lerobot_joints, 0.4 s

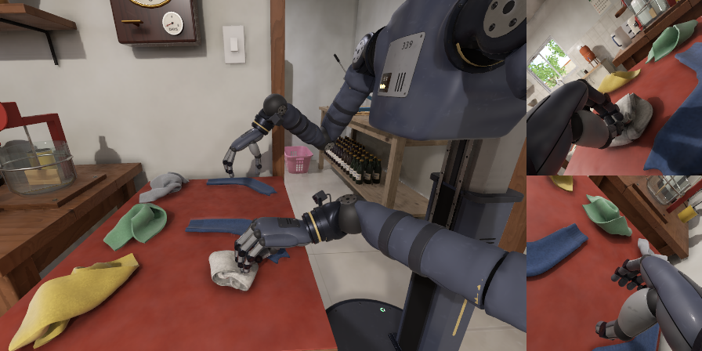R joints 15 31 -26 127 20 -88 29, 467 -170 908, 0 -1 -100, 98 18 0, 66, tips 15 6 124, 21 87 125, 4 87 125, -12 88 121, -27 88 110. L joints 6 41 -60 120 -47 -66 86, 447 152 832, 56 3 -83, -83 -3 -56, 0, tips 16 -43 123, 21 -57 126, 4 -56 124, -12 -55 121, -28 -57 109. Torso joints 734. Base. Camera 417 548 1161, -1 -94 -35, -100 2 -3
{"right_j1.pos": 14.7, "right_j2.pos": 30.9, "right_j3.pos": -25.9, "right_j4.pos": 126.5, "right_j5.pos": 20.0, "right_j6.pos": -88.4, "right_j7.pos": 29.0, "right_grip.pos": 69, "right_thumb_x.pos": 14.6, "right_thumb_y.pos": 6.3, "right_thumb_z.pos": 124.4, "right_index_x.pos": 21.1, "right_index_y.pos": 87.3, "right_index_z.pos": 125.4, "right_middle_x.pos": 3.9, "right_middle_y.pos": 87.2, "right_middle_z.pos": 125.4, "right_ring_x.pos": -12.4, "right_ring_y.pos": 88.0, "right_ring_z.pos": 121.2, "right_little_x.pos": -27.0, "right_little_y.pos": 88.1, "right_little_z.pos": 109.5, "left_j1.pos": 5.6, "left_j2.pos": 41.3, "left_j3.pos": -59.9, "left_j4.pos": 119.8, "left_j5.pos": -47.0, "left_j6.pos": -65.8, "left_j7.pos": 86.2, "left_grip.pos": 0, "left_thumb_x.pos": 15.7, "left_thumb_y.pos": -43.0, "left_thumb_z.pos": 122.6, "left_index_x.pos": 21.4, "left_index_y.pos": -57.4, "left_index_z.pos": 125.6, "left_middle_x.pos": 4.3, "left_middle_y.pos": -56.5, "left_middle_z.pos": 124.4, "left_ring_x.pos": -12.2, "left_ring_y.pos": -55.3, "left_ring_z.pos": 121.2, "left_little_x.pos": -28.0, "left_little_y.pos": -57.1, "left_little_z.pos": 109.1, "t1.pos": 733.9, "forward.pos": 0.0, "left.pos": 0.0, "turn_left.pos": 0.0}

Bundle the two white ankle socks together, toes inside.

{"right_j1.pos": 14.7, "right_j2.pos": 30.9, "right_j3.pos": -25.9, "right_j4.pos": 126.5, "right_j5.pos": 20.0, "right_j6.pos": -88.4, "right_j7.pos": 29.0, "right_grip.pos": 69, "right_thumb_x.pos": 14.6, "right_thumb_y.pos": 6.1, "right_thumb_z.pos": 124.4, "right_index_x.pos": 21.0, "right_index_y.pos": 87.5, "right_index_z.pos": 125.4, "right_middle_x.pos": 3.9, "right_middle_y.pos": 87.4, "right_middle_z.pos": 125.4, "right_ring_x.pos": -12.3, "right_ring_y.pos": 88.2, "right_ring_z.pos": 121.2, "right_little_x.pos": -27.7, "right_little_y.pos": 89.1, "right_little_z.pos": 109.4, "left_j1.pos": 5.2, "left_j2.pos": 41.3, "left_j3.pos": -60.0, "left_j4.pos": 120.1, "left_j5.pos": -47.4, "left_j6.pos": -66.0, "left_j7.pos": 86.2, "left_grip.pos": 19, "left_thumb_x.pos": 14.7, "left_thumb_y.pos": -30.0, "left_thumb_z.pos": 124.6, "left_index_x.pos": 20.8, "left_index_y.pos": -64.0, "left_index_z.pos": 125.5, "left_middle_x.pos": 4.3, "left_middle_y.pos": -64.1, "left_middle_z.pos": 125.3, "left_ring_x.pos": -12.2, "left_ring_y.pos": -64.3, "left_ring_z.pos": 121.2, "left_little_x.pos": -27.1, "left_little_y.pos": -66.6, "left_little_z.pos": 109.1, "t1.pos": 733.9, "forward.pos": 0.0, "left.pos": 0.0, "turn_left.pos": 0.0}
